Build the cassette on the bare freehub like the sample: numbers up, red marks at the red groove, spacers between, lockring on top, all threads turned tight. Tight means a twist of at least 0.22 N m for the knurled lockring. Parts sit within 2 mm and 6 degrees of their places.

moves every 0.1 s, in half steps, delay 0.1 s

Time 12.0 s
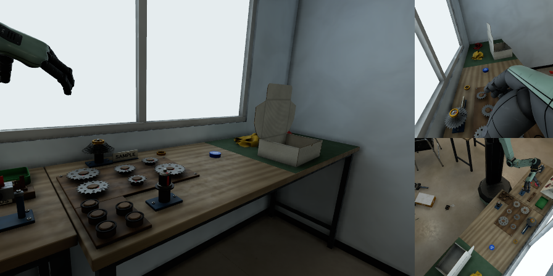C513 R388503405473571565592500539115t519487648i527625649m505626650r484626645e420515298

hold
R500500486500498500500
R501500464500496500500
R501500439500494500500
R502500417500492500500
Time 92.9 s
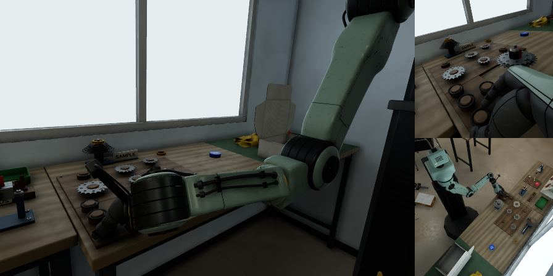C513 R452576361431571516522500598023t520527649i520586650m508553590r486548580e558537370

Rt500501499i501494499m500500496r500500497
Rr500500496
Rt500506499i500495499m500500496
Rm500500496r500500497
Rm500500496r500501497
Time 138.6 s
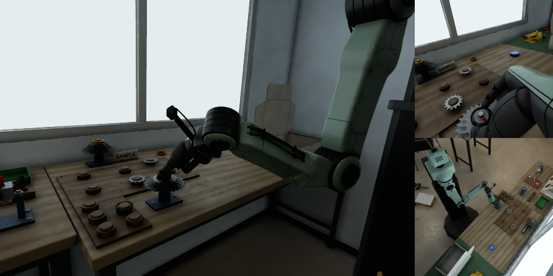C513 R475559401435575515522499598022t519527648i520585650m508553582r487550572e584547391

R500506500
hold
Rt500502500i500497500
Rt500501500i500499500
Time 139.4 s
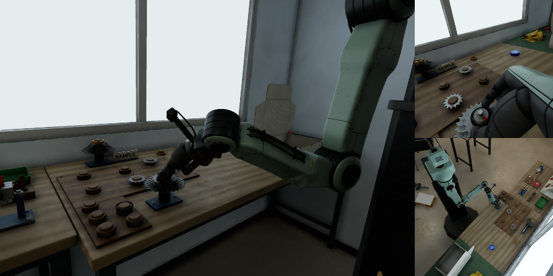C513 R475560401435574515522499598024t519526648i520587650m508553582r487550572e585547391

Rt500497500i500502500
hold
Rt499497500
hold
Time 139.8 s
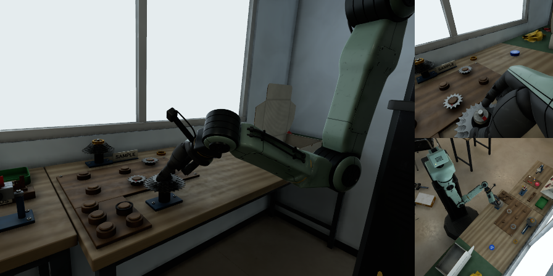C513 R475560401435574515522499598027t520524648i519588650m508553582r487550572e585547392

hold
hold
hold
hold
R500476500t499496500i500503500m500500501r500500501
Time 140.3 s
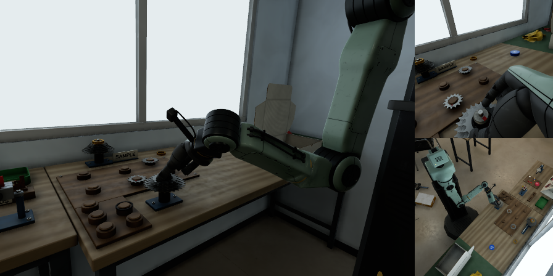C513 R475560401435574515522499598028t519523648i519589650m508553582r487550572e585547392

R498454505500498500500t500491500i500507500m500500504r500499504
R491452535499492502500t500490500i500510500m500500506r500499505
R484462570501488503500t501490500i500511500m500500505r500499505
R481482590501484503500i500508500m500500504r500500504
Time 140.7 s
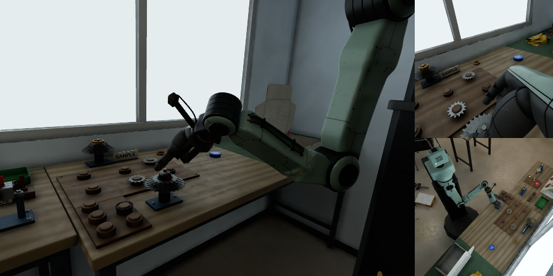C513 R474552407434574512518500598041t519514648i519597650m508552586r487549576e584546392

R480500598500482504500
R479510600502482505500
R478512598502482505500
R478512598502482505500
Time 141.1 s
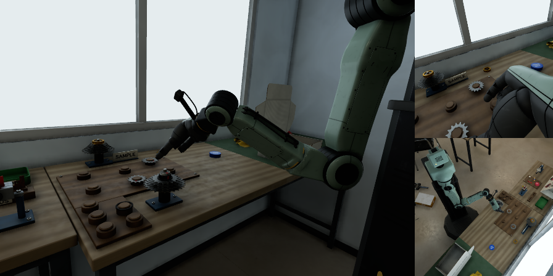C513 R469552427431573503504500600049t520510648i519603650m508552589r487549579e588547395

R478512598502482505500
R477514599500482504500
R478514602500482504500
R478516602501482507500
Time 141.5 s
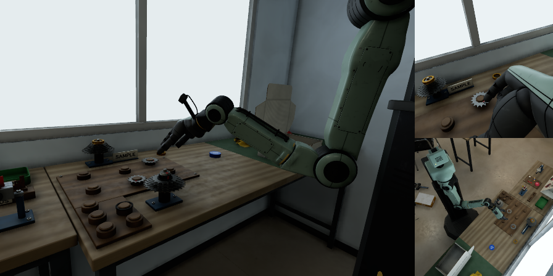C513 R463554449430571493489500599049t520509648i519603650m508552589r487549579e587547398

R479524596502484505500
R481528586502486505500
R484534574500486504500
R488538560501488503500
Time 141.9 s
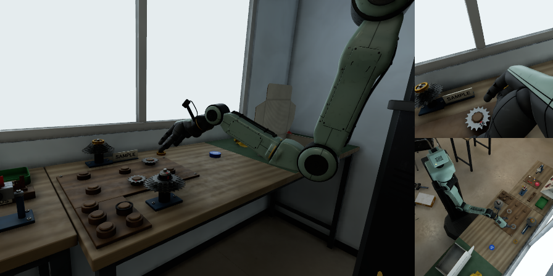C513 R459560468429568484476499597049t520509648i519603650m508552589r487549579e581546404

R490536546501492503500
R492528532501494503500
R498514514
R501504503
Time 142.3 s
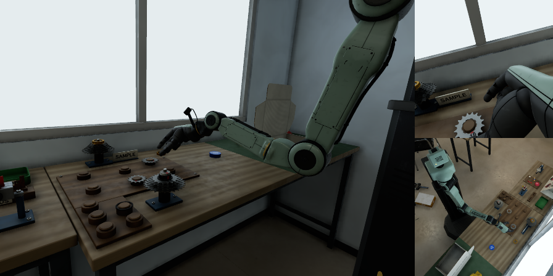C513 R457566477429567479470498595049t520509648i519603650m508552589r487549579e577545410

hold
hold
hold
R483510494
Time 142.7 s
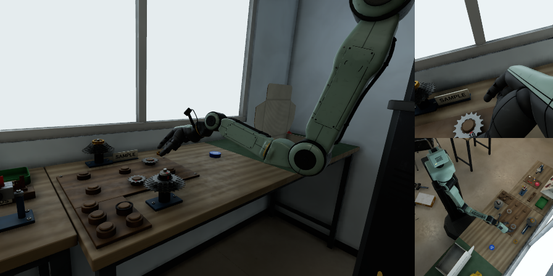C513 R457566477429567479470498595049t520509648i519603650m508552589r487549579e577545410

R467520490
R464526488
R467526490
R475524491
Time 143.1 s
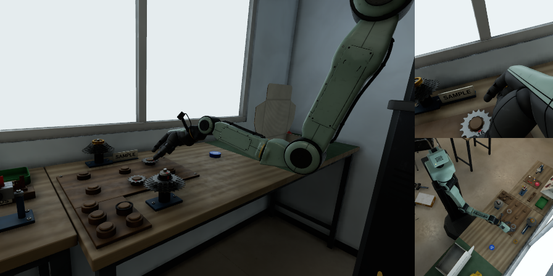C513 R450571475429567479470498595049t520509648i519603650m508552589r487549579e574544411

R485518495
R492518499
R496520498
R500514500
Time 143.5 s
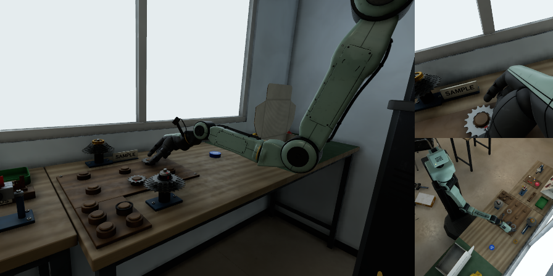C513 R447575474429567479470498595049t520509648i519603650m508552589r487549579e571543411

hold
hold
R501500498t500504500i500498500
Rt500507500i500494500
Rt500507500i500491500
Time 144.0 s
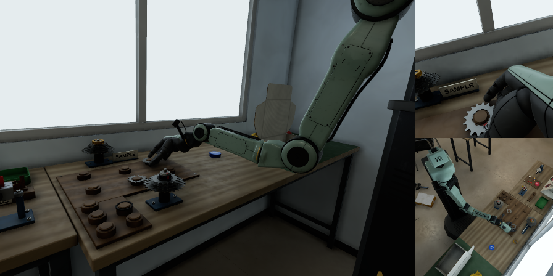C513 R447577474429567479470498595047t520511648i519602650m508552589r487549579e571543411

Rt500505500i500495500
Rt500501500i500499500
Rt500504500i500496500m500500499r500500499
Rt500505500i501495500m500500496r500500496
Rt500506500
Ri501495500m500500496r500500496
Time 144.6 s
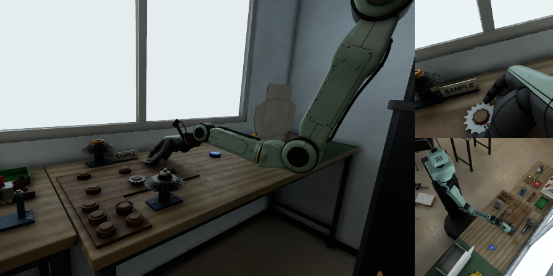C513 R447577474429567479470498595040t520515649i519597650m508553588r487549578e571543411

Rm500500496r500500497
Rm500500496r500500497
Rm500500497r500501497
hold
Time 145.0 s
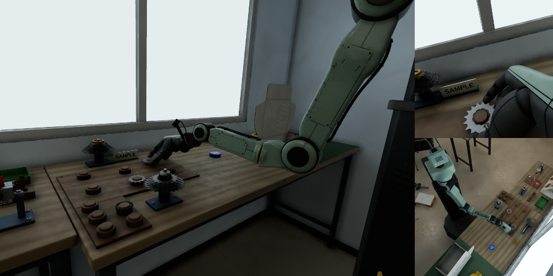C513 R447577474429567479470498595040t519516649i520597650m508553582r487549573e571543411

R500498500
R500486500
R502470496501502498500
R504452491
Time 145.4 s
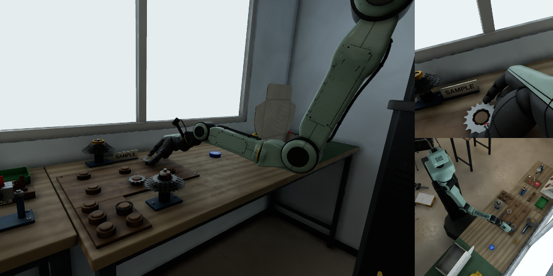C513 R447574474429567480470497595040t519516649i520597650m508553581r487550571e571543411

R508440482498504499500
R515430463498506499500
R522430442500508500500
R528444423500512500500
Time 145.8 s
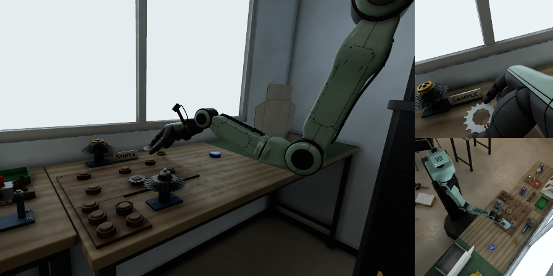C513 R450561468429568482474498597040t519516649i520597650m508553581r487550571e573544409

R533464412500512500500
R535480404500512500500
R535492402500512500500
R537496403500512500500
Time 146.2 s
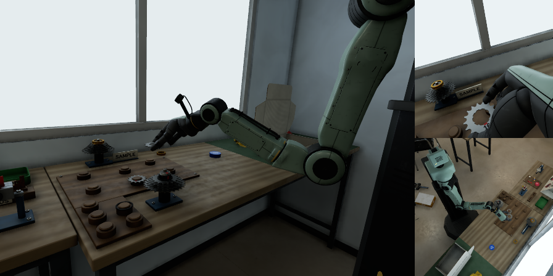C513 R457553448427568490484498599040t519516649i520597650m508553581r487550571e582546400

R538496401498512499500
R536496400498510499500
R535498402500510500500t502505500i500495500m500500499
R535498402500512500500
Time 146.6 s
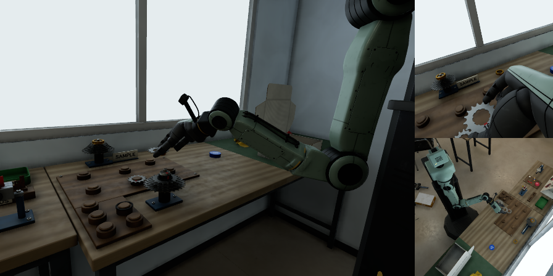C513 R466552427426567497494498600040t519516649i520597650m508553581r487550571e592547396

R535498404498512499500
R530502415498508499500
R524506432498506499500
R519512449498506499500
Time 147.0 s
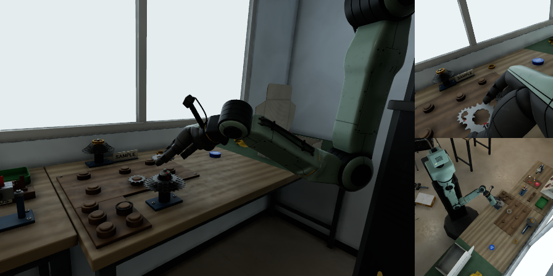C513 R473551408426567504503498600040t521516649i519597650m508553580r487550571e595547396

R512518464
R507526479501500498500
R503530493t499505500
R501520498
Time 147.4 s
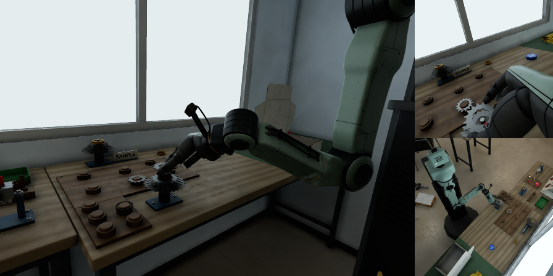C513 R476556402426567506506498600040t521516649i519597650m508553580r487550571e595547396

hold
R500500500498500499500
hold
hold
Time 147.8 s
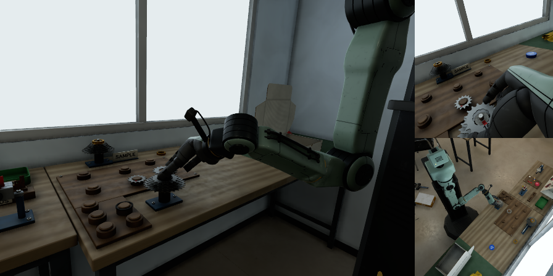C513 R476558402426568505505498600040t520516649i519597650m508553580r487550571e596547396

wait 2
R500506500
R500512500
R500512500500498500500
R500510500
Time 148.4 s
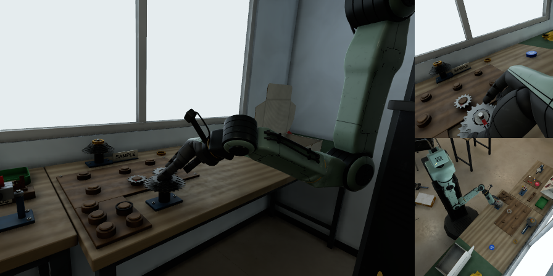C513 R475559402426568505505498600040t520516649i519597650m508553580r487550571e596547396

R500510500
R500510500
hold
Rt500504500i500496500
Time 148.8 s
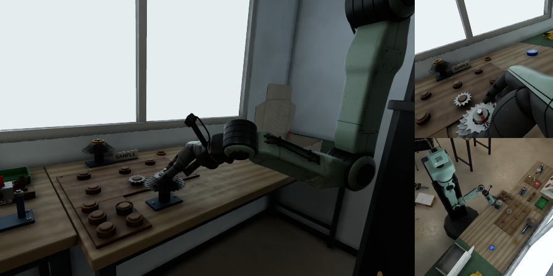C513 R475561401426568504504498600040t520516649i519597650m508553580r487550571e597547396

Rt500501500i500499500
Rt500499500i500501500
hold
Rt500499500i500501500
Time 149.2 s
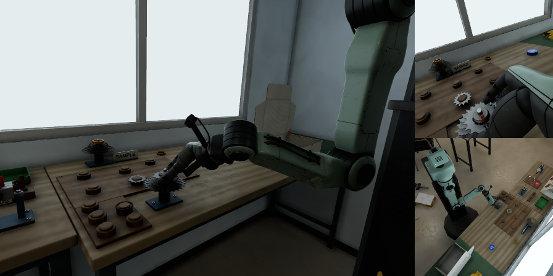C513 R475561402426568504504498600041t520515649i519597650m508553580r487550571e597547396

Rt500499500i500501500
Rt500497500i500503500
Rt500496500i500504500m500500502r500500501
Rm500500505r500499504
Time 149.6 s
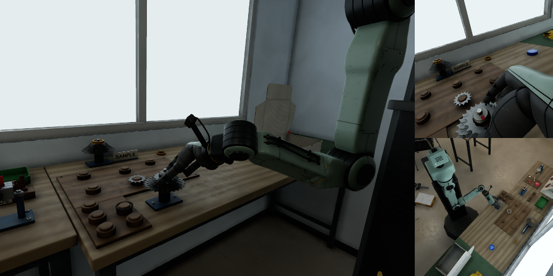C513 R475561402426568504504498600043t520513649i519599650m508553580r487550571e597547396

Rm500500507r500499506
Rm500500506r500499506
Rm500500504
Rr500500502
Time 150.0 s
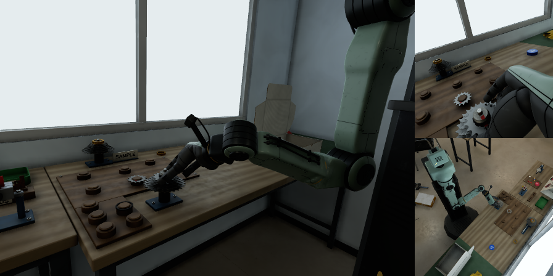C513 R475561402426568504504498600048t520510649i519602650m508552587r487549577e597547396

Rm500500502r500500501
Rm500500501r500500501
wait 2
R500478500
R500458500501498498500t500501500i500499500
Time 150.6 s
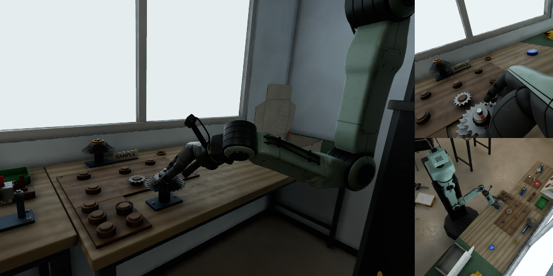C513 R476561402427568504504498600048t520510649i519602650m508552589r487549580e597547396

R493456497502488496500t500504500i500496500
R487466494504476495500t500508500i500492500
R485484493506468492500t500510500i500491500
R484498493506466492500t500503500i501497500m500500499r500500499
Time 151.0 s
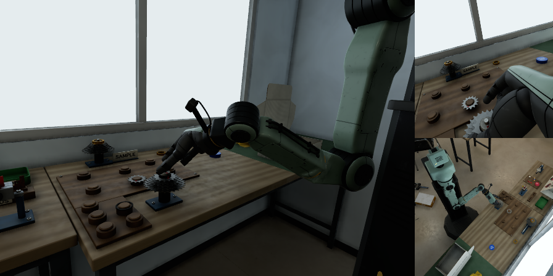C513 R474553400429570497491496600040t520515649i519596650m508552589r487549580e596547396

R483504494505468494500t500499500i501499500m499500500r500500501
R483506494505468494500t500500499i500498500m500500501r500500501
R484506493506466492500t500500499i500498500m500500501
R484504493506466492500t500505499i500495499m500500498r500500498
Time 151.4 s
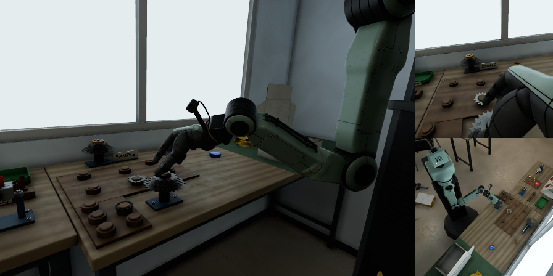C513 R470554398436575483466493594036t520518649i520593650m508552590r487548580e598547396

R482504492506466492500t500501500i500499499m500501500r500500499
R482506492506466492500i500498500
R482506492503468493500t500504500i500496500m500500499r500500499
R482506492503468493500t500499500i500501500m500499500r500500501
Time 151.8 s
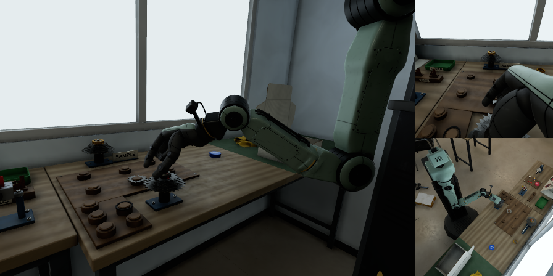C513 R466555396448580471442492581033t520519648i520590650m508553589r487548579e596547396

R482504492506466492500t500501500
R482504492506466492500m500500501
R482506492506468492500
R482506492506468492500
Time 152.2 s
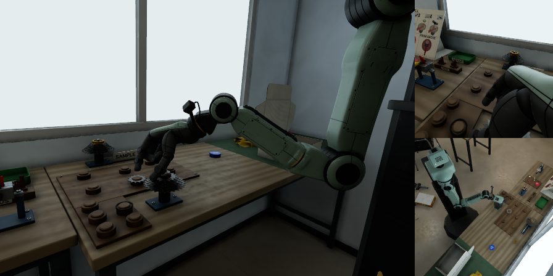C513 R463557393462585463423494564032t520521648i520591650m508552589r487548580e590547396

R481508489506466492500
R477512488505468494500
R477514488505472494500
R479516488502476495500
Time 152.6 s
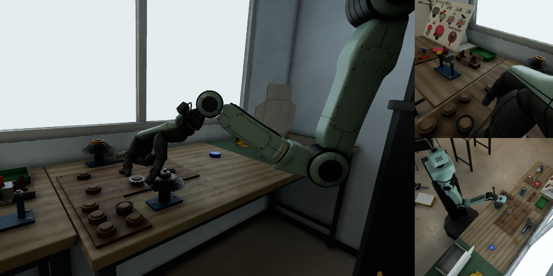C513 R459559391477588459410496543032t520521648i520592650m508552589r487548580e580546397

R478518486502478495500
R476522485504480495500
R480520486504482495500
R485516489502486496500
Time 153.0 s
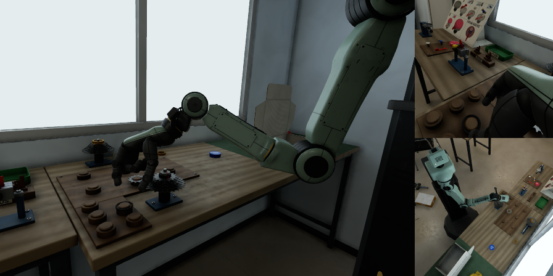C513 R454564387488590459404499527032t520521648i520592650m508552589r487548580e572545398

R492506494
R498502499500498500500
hold
hold
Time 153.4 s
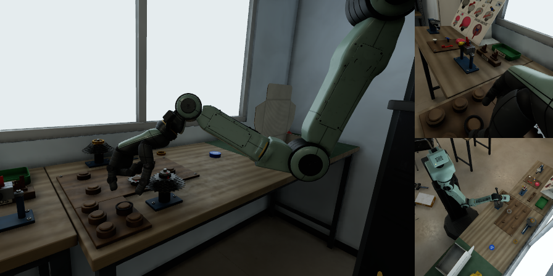C513 R453566386491591459402500522032t520521648i520592650m508552589r487548580e569544399

hold
R498518495
R497534488
R499534488
R499528493
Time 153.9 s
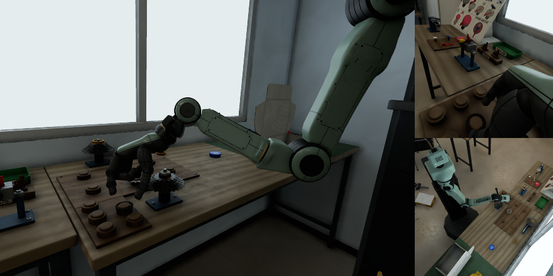C513 R452570385491591459402500522032t520521648i520592650m508552589r487548580e569544398

R500526496
R501522498
R500514500
hold
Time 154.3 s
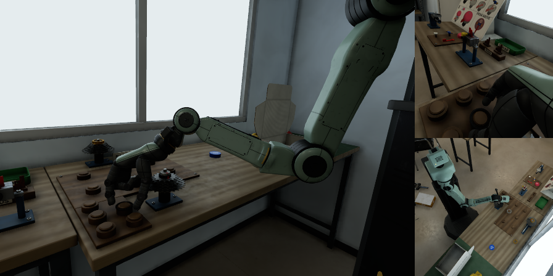C513 R452575384491591459402500522032t520521648i520592650m508552589r487548580e571544398

hold
Rt500502500
Rt500505500i500496500
Rt500508500i500492500
Rt500510500i500490500
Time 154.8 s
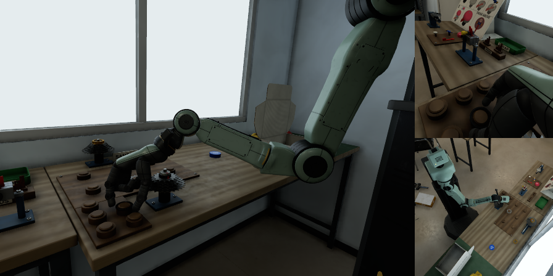C513 R452576384491591459402500522028t520524648i520590650m508552589r487548580e571544398

Rt500501500i500499500r500500499
Rt500502500i500499500m500500497r500500497
Rt500504499i500496499m500500496r500500496
hold
Rm500500496r500500497
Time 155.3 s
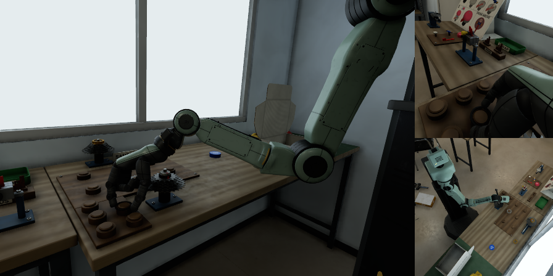C513 R452576384491591459402500522023t520528649i520586650m508552587r487549577e571544398

Rm500500496r500501497
Rr500501497
hold
hold
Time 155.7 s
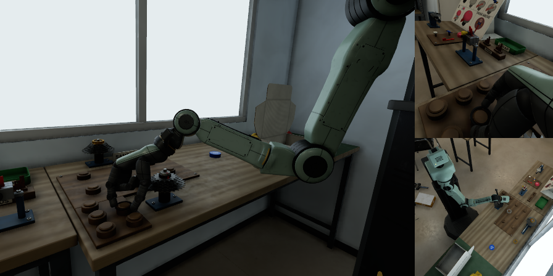C513 R452576384491591459402500522022t520528648i520586650m508552582r487549573e571544398

R503498499
R503494499
R503484499
R502470501
R503452503
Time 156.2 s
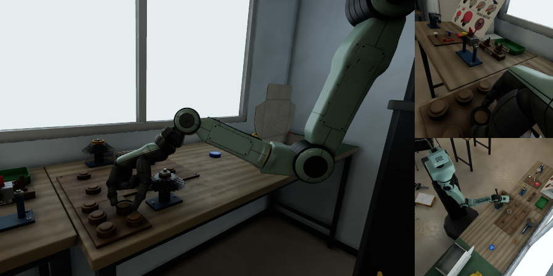C513 R452574384491591459402500522022t520528648i520586650m508552582r487550573e571544398

R507436508
R522426519
R538424532
R555442544
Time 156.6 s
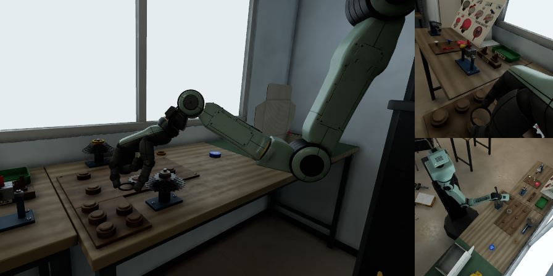C513 R455561386490591459403500522022t520528648i520586650m508552582r487550573e569544398

R566464554501500498500
R564484553
R555496544
R540508533
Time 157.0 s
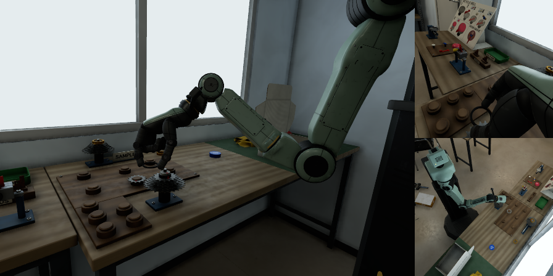C513 R468551397490591459403500523022t520528648i520586650m508552582r487550573e575545400

R529516524
R516524514
R506528505
R499518502
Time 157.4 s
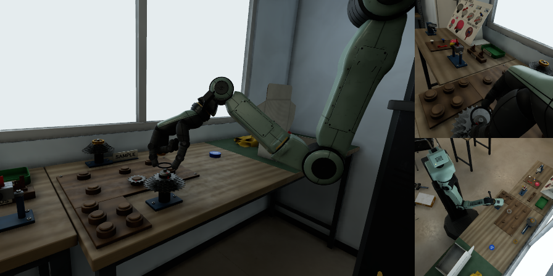C513 R474554402491591459403500522022t520528648i520586650m508552582r487550573e581546400

R500506500501500498500
hold
R500500500
hold
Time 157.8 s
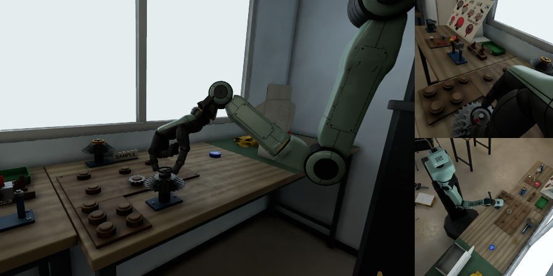C513 R475557402492591459403501522022t520528648i520586650m508552582r487550573e582546400

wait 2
R500506500
R500512500
R501512498
R501508498
R500504500
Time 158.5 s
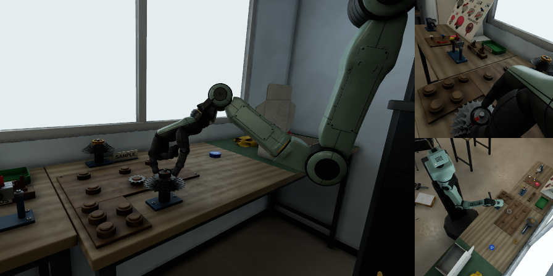C513 R475559402492591459403501522022t520528648i520586650m508552582r487550573e583546400

Rt500503500i501497500
Rt500501500i500499500
R500502500t500499500i500501500
hold
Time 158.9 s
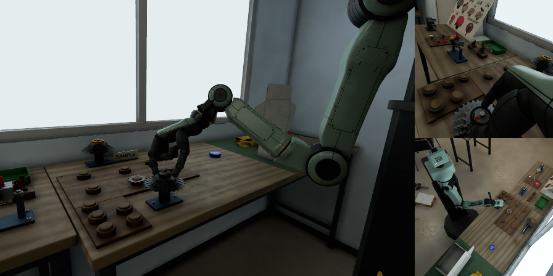C513 R475559402492591460403501522022t520528649i520586650m508552582r487550573e583546399

Rt500499500i500501500
Rt500499500i500502500
Rt500498500i500503500
Rt500497500i499504500
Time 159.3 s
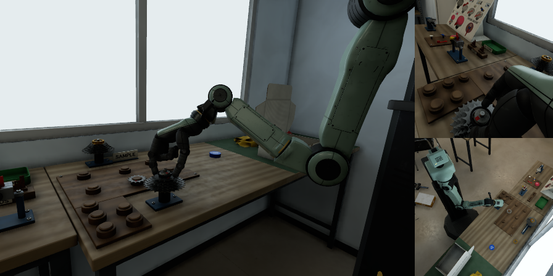C513 R475559402491591460403501522024t519526649i520587650m508552582r487550573e583546399

Rt500498500
Ri499503500
hold
Ri500502500
hold
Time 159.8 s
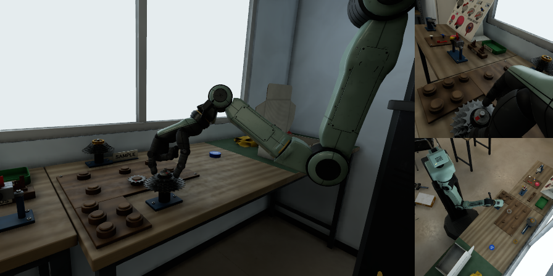C513 R475559402491591460403501522028t519524648i519590649m508552582r487550573e583546399

hold
Rt500499500i500499500m500500502r500500502
R500488500t500495500i500502500m500500505r500499504
R500468500t500491500i500506500m500500506r500499505
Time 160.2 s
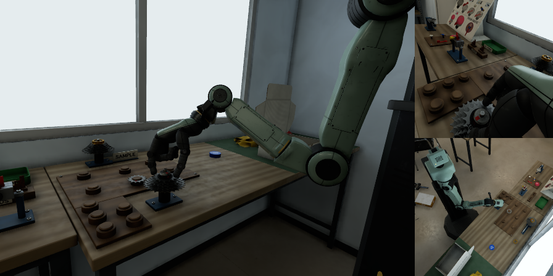C513 R475559402492591459403501522029t519523648i519591649m508552583r487549574e583546399

R494458513497506503500t500491500i500508500m500500505r500499504
R483464534489514506500r500500503
R473480549483520508500t500497500
R467502558482522510500m500500501
